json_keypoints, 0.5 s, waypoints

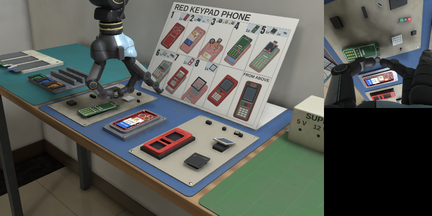R 727 -119 44, 3 -3 -100, 78 -63 5, 10, tips 0 -18 158, 30 119 162, 0 15 160, -30 118 162. Camera -11 -569 398, 84 36 -41, 40 -92 3
{"arm": {"points": [723.2, -115.1, 164.2, 715.8, -109.3, 43.7, 738.9, -128.0, 45.0], "thumb": [0.0, -18.4, 157.8], "index": [30.3, 119.2, 161.9], "middle": [0.0, 14.6, 160.0], "ring": [-30.3, 118.4, 162.5]}}

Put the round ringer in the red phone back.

{"arm": {"points": [698.1, -208.9, 149.0, 690.9, -206.4, 28.5, 716.2, -215.4, 29.8], "thumb": [0.0, -17.1, 157.1], "index": [30.3, 120.8, 160.6], "middle": [0.0, 13.5, 158.8], "ring": [-30.3, 118.5, 162.0]}}
